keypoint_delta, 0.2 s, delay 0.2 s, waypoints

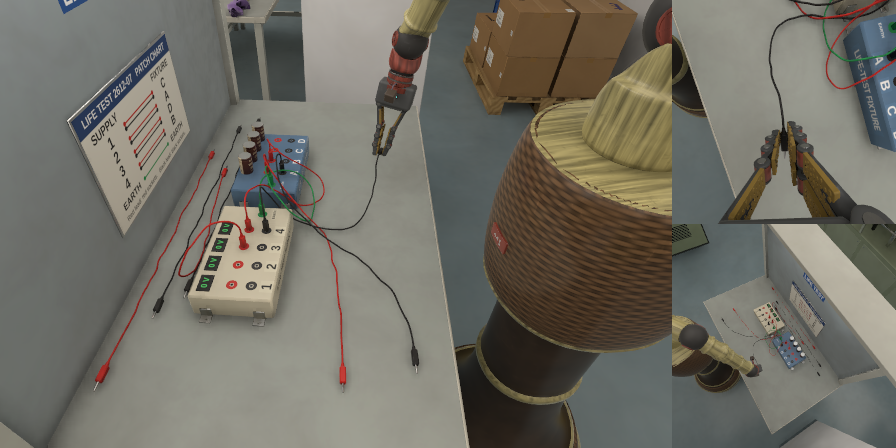R 127 628 988, -18 98 -13, -94 -13 32, 11. Base. Camera 730, 0 68 73, 100 0 0

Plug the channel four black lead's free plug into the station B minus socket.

R483480516438477464462476464 B499499500
